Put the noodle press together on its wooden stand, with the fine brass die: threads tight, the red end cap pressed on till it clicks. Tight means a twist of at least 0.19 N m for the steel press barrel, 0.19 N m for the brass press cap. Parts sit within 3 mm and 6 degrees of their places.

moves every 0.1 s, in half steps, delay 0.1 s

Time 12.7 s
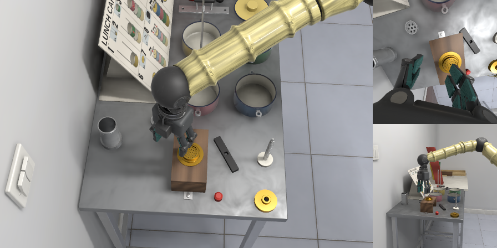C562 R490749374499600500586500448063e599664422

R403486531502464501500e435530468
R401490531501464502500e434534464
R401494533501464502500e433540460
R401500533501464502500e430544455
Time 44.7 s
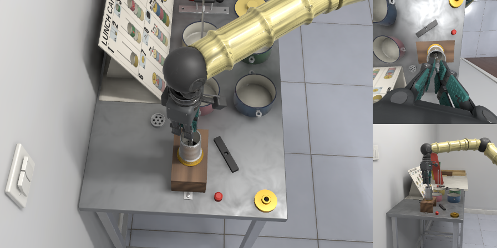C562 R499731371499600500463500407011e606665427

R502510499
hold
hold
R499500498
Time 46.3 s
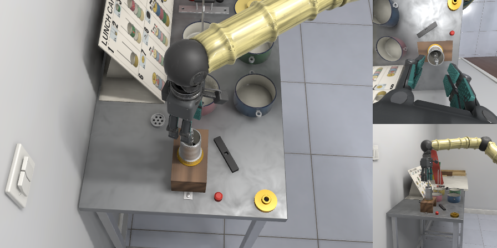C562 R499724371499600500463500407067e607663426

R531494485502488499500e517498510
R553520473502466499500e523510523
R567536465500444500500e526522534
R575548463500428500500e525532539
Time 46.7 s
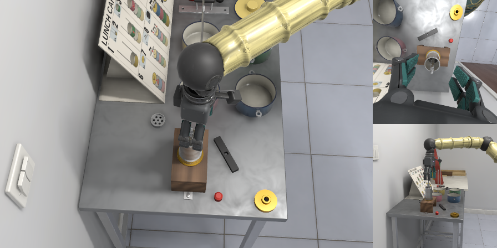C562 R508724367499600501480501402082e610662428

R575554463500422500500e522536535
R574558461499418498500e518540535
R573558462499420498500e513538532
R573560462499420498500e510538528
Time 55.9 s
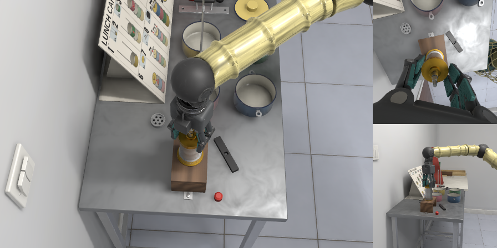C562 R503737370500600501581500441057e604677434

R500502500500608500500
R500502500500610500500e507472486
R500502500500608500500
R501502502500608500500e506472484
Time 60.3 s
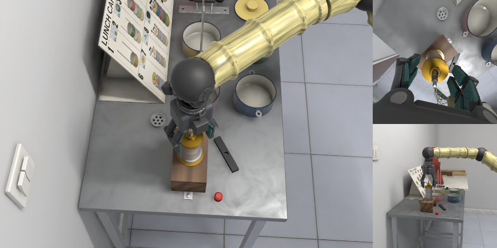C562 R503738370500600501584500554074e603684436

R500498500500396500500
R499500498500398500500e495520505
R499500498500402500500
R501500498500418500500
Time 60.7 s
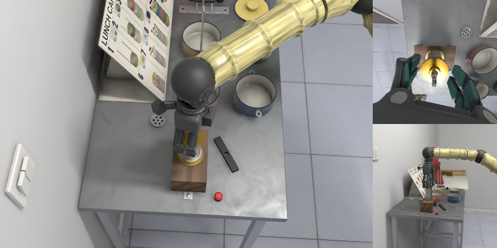C562 R503737369500600501522499598074e602688437

R502500499500440500460e497512503
R499498498500470500460
R499500498500492500460
R501500498500500500460
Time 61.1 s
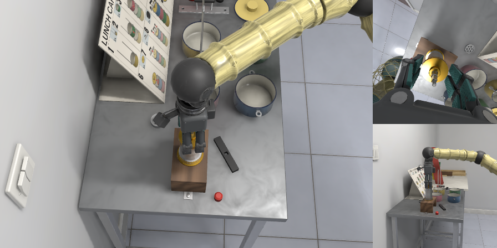C562 R503737369500600501486499599057e601690438

R502500499500500500490
R502500499500500500490
R502500499500500500490
hold
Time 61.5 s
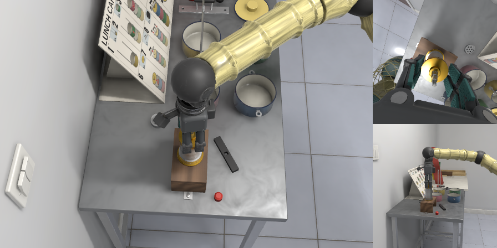C562 R503737370500600500486499599057e601690438

hold
hold
hold
R502500499500544500500
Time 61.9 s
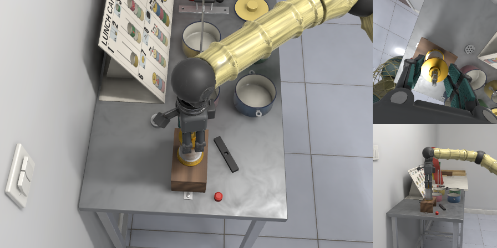C562 R503737370500600500486499599057e601690438

R500500500500588500500e503486497
R499500498500604500500
R501500498500606500500e503484495
R502500499500604500500
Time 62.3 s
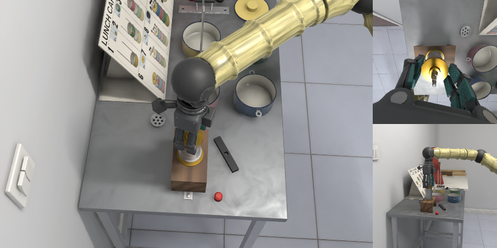C562 R503737370500600501545500589057e602687437

R500500500500602500500e505482495
R499500498500604500500
R499500498500604500500e504480493
R499500498500606500500
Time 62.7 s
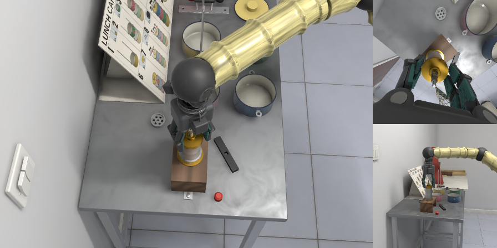C562 R503737370500600501594500533057e603683436

R499500498500606500500e506480492
R499500498500604500500
R499500498500604500500e506480492
R499500498500604500500
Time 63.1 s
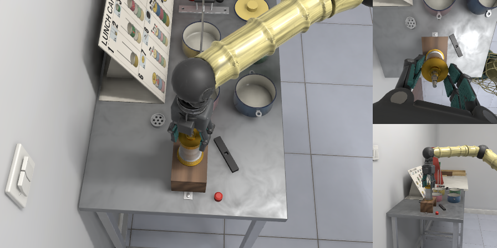C562 R503737370499600501590501457057e604678434

R500500500500602500500e506476490
R500500500500604500500
R500500500500606500500e505474488
R499500498500606500500
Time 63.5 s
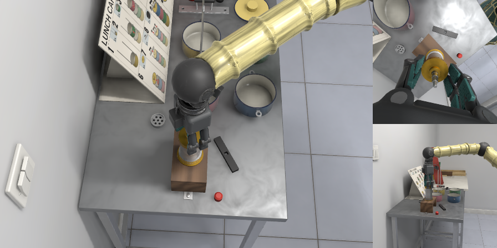C562 R503737370499600501534501406057e606673432

R500500500500608500500e506472484
R500500500500608500500
R500500500500608500500e505468482
R500500500500608500500
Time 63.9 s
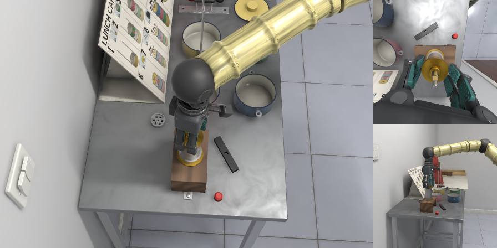C562 R503737370500600501456501410057e607667429

R500500500500610500500e506466478
R500500500500610500500
R500500500500608500500e507462473
R500500500500608500500
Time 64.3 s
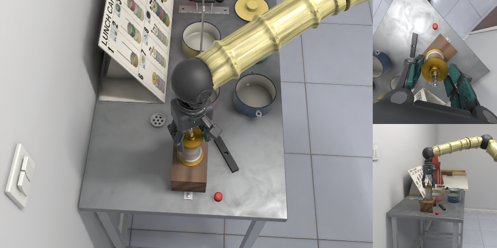C562 R503737370500600501405500470057e608659424

R500500500500612500500e507458465
R500500500502610499500e506458461
R500500500502590499500
R500500500502566499517e502470470
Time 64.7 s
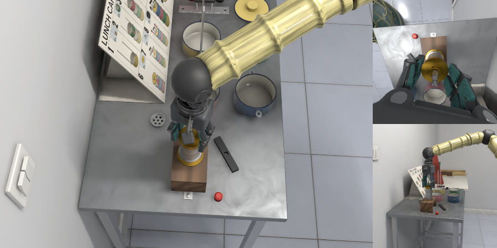C562 R503737370500600501412499548057e610650416

R500500500502538499500
hold
hold
hold
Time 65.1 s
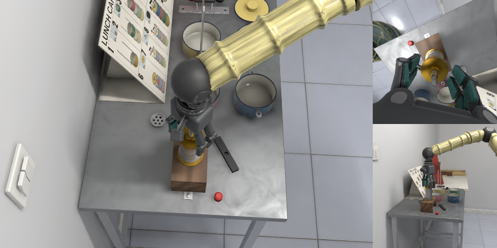C562 R503738370500600501426499567074e610646412

hold
hold
R500500500500452500500e498522523
R500500500500406500500
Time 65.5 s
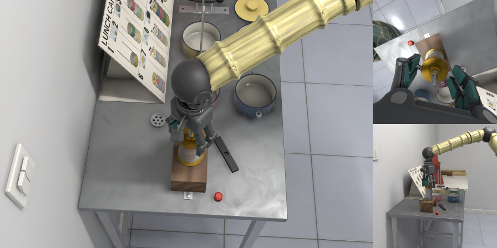C562 R503737370500600501423499564074e610646412

R501502502500386500500e496548545
R499500498500386500500e493550543
R501500498500388500500
R499500498500390500500e494542531
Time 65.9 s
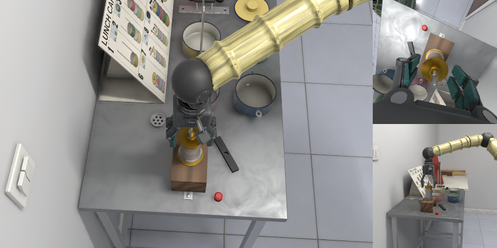C562 R503738370499600501401499486074e609655421

R499500498500392500500
R500500500500392500500e493540527
R502500499500392500500
R501500498500392500500e491536521
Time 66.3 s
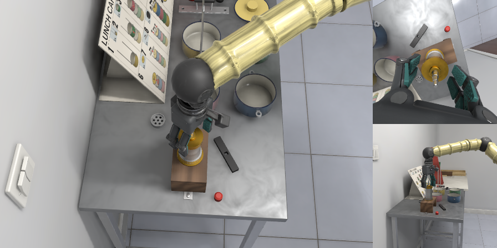C562 R503738370499600501442500418074e608664427

R499500498500392500500
R499500498502390499500e490534517
R500500500502392499500
R500500500500394500500e493530514
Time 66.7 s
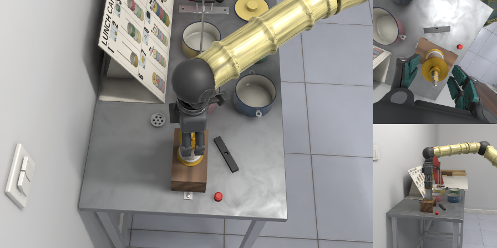C562 R503738370499600501520501402074e606671431

R501500498500396500500
R501500498500396500500e493528512
R499500498500396500500
R500500500500396500500e494526510
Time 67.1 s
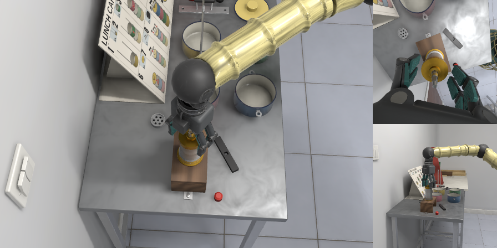C562 R503738370500600501583501444074e605677434

R499500498500396500500
R499498498500396500500e494524508
R501498498500396500500
R502500499500398500500e494522508
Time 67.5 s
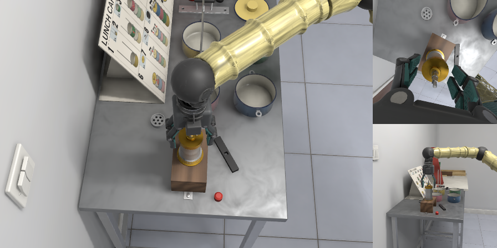C562 R503738369500600500598500519074e603682436

R502500499500396500500
R500502500500396500500e493522506
R499500498500400500500
R499500498500406500500e495520505
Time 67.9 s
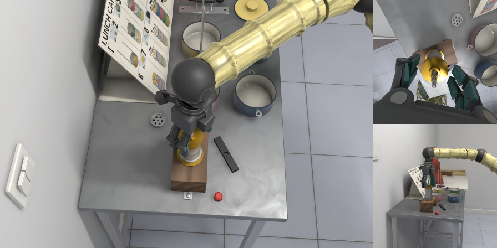C562 R503738370500600500557500582074e602686437

R499498498500432500460
R499500498500468500460
R500500500500492500460
R502500499500500500460
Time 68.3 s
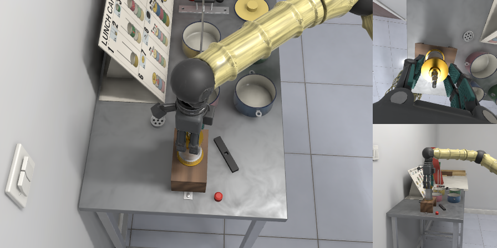C562 R503738370500600500521500598057e601689438

R502500499500500500490
R501500498500500500490
R501500498500500500490
hold
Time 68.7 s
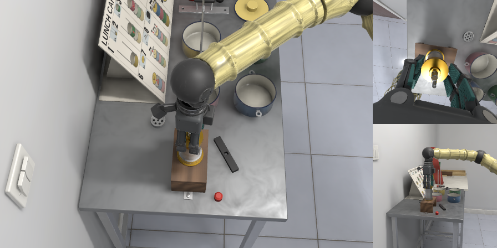C562 R503738370500600500520500598057e601689438

hold
hold
hold
R502500499500544500500
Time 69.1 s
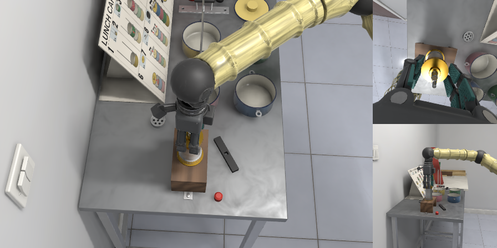C562 R503738370500600500520500598057e601689438

R502500499500588500500e503486497
R501500498500604500500
R501500498500604500500e505484495
R501500498500604500500
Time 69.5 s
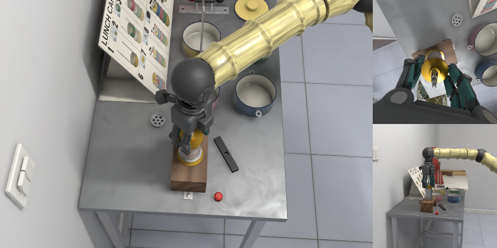C562 R503738370500600500573500569057e602686437

R499500498500604500500e505482495
R499500498500604500500
R499500498500604500500e504480493
R499500498500604500500
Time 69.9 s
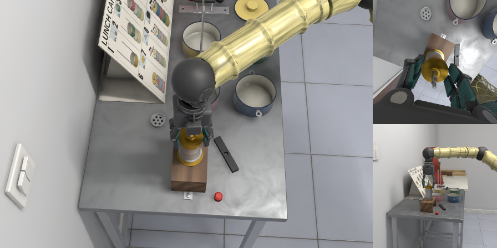C562 R503738370500600500600500499057e604682436

R499500498500604500500e506476490
R499500498500604500500e504478491
R499500498500604500500
R499500498500606500500e505474488
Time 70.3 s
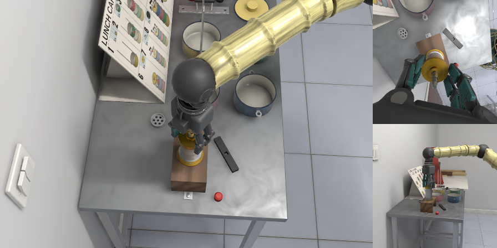C562 R503738370499600501570501429057e605677434

R499500498500604500500
R500500500500606500500e505474486
R500500500500608500500
R498500501500608500500e506472484
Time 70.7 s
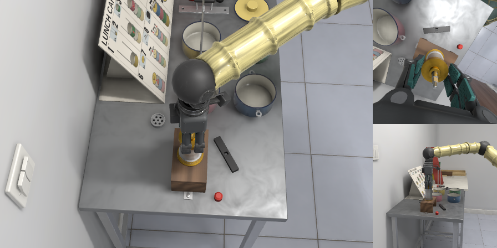C562 R503738370499600501499501400057e606671431

R498500501500608500500
R498500501500610500500e505468480
R500500500500610500500
R500498500500608500500e506464478
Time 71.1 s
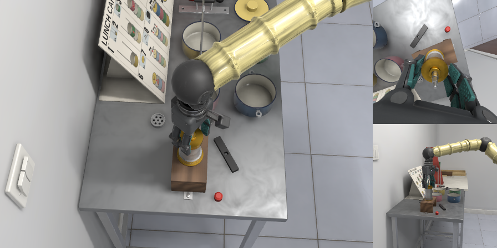C562 R503738370500600501426500432057e607664427

R500498500500608500500
R500500500500610500500e507462471
R500500500500610500500
R500498500500610500500e507458465
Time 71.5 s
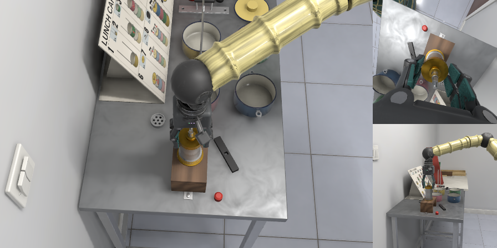C562 R503738370500600501400500507057e608656421

R500498500500600500500
R500498500501582502500e506466469
R500498500500546500500
hold
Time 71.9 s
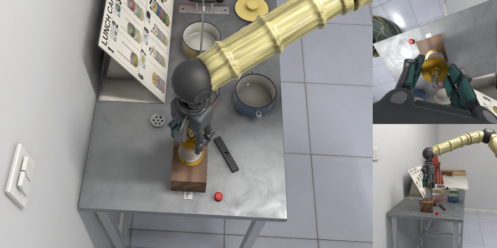C562 R503738370500600501423499564057e610648415

hold
R500498500500502500517
hold
hold
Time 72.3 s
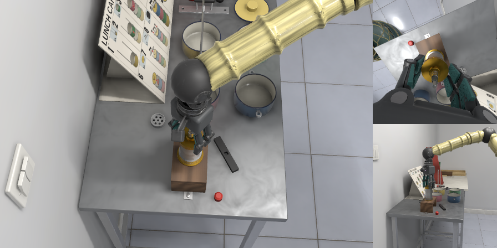C562 R503738370500600500425499566062e610647414

hold
hold
hold
hold
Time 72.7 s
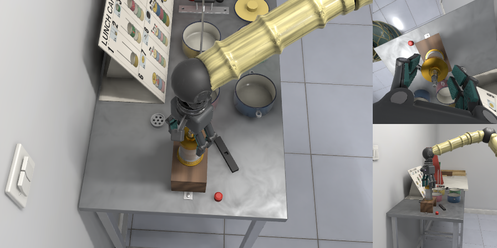C562 R503738370500600501425499567074e610647414

R500478500
R499452498502496499500
R501424498502482499500e516490500
R503410497500468500460e519496507
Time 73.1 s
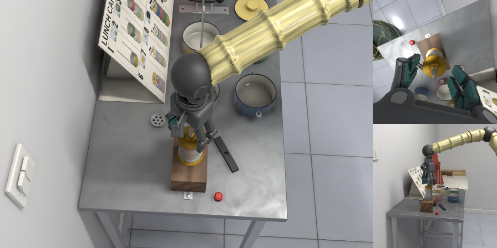C562 R503731370500600501423499564074e611645412

R511422503500466500460e523496510
R520442505500468500462e526498514
R536474503500472500500e532504525
R550506507500472500500e537512536
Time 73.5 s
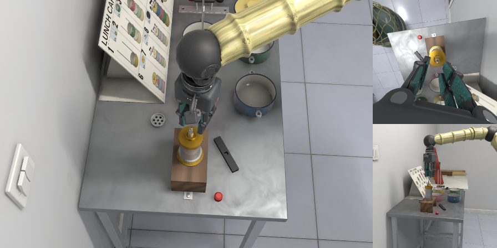C562 R506716370499600501410499544032e616645415

R559544513499464498500e538528550
R563572512499454498500e535542559
R558592509500448500500e526550559
R552600509500446500500e517554555
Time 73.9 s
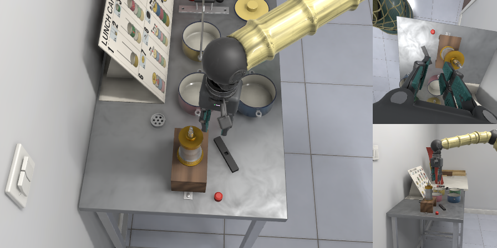C562 R519727373499600501401499516032e624650425

R541604507499448498500e507558548
R533608506501448498500e497558542
R524610504500448500500e489556534
R519608501500452500500e485550529
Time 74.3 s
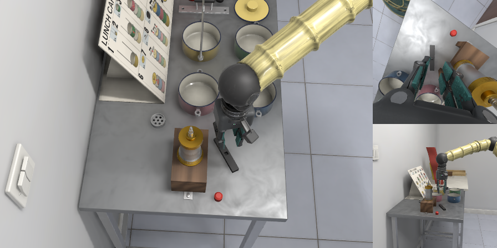C562 R527750374500600501403500476032e626662436

R513592501500468500500e482540517
R506574500500482500500e484528510
R502546499e489516505
R501524498e492508502
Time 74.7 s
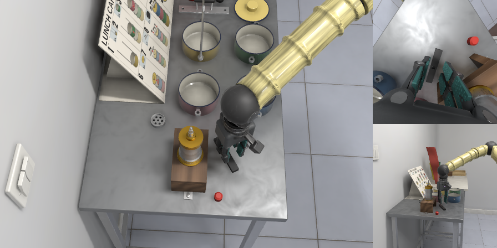C562 R529769375500600501410500456032e622671440

R499510498
hold
hold
hold
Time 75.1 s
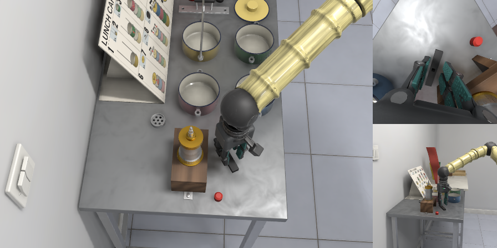C562 R529771375500600501410500456032e621672440

hold
R500512500
R500526500
R501532498
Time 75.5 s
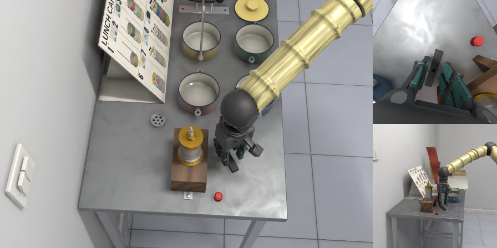C562 R529773375500600501410500456032e621672440

R501526498
R500518500
R500512500
R499508498e499508504
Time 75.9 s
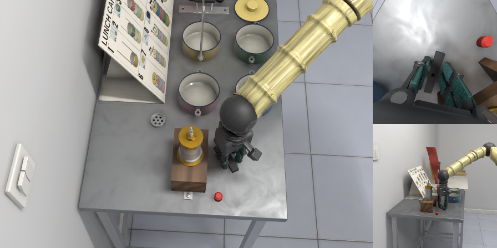C562 R529778375500600501410500456032e619673439

hold
hold
R500498500500500500468
hold
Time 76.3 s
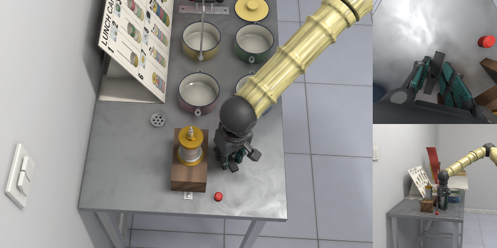C562 R529779375499600501410500456031e618674440

hold
hold
hold
hold
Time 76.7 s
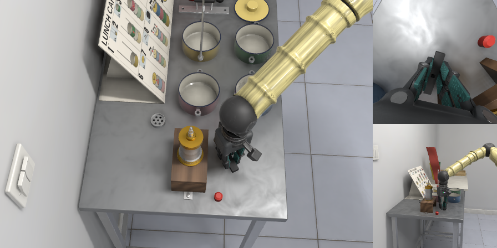C562 R529779375500600501410500456020e618674440

R499484498
R499464498
R499438498500506500500e520480499
R498418499500512500500e524474496
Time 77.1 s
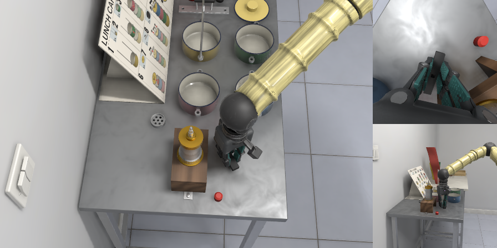C562 R529774375499600501410500456020e620673440

R493404496500518500500e524466489
R490398494502522499500e518462483
R485398492502524499500e513460478
R479398491500524500500e507458473
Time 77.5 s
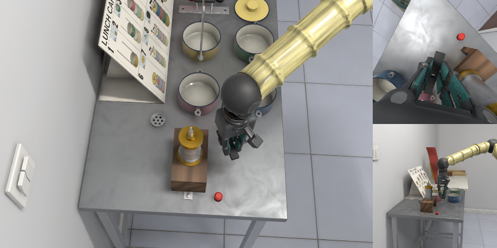C562 R527753374499600501405499470020e625666438

R473402491499524498500e500456469
R466404489499524498500e492456463
R458408484500522500500e482456457
R452414482502522499500e475458453
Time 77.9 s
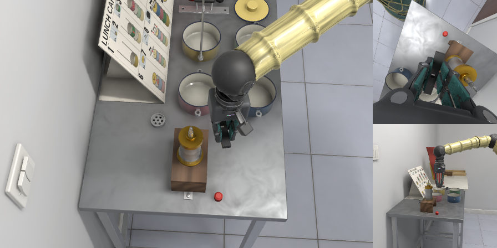C562 R521732372500600500401500487020e625657431

R440424479502522499500e463462448
R432438477500522500500e454468444
R436466478501516502500e454480454
R450492483501508502500
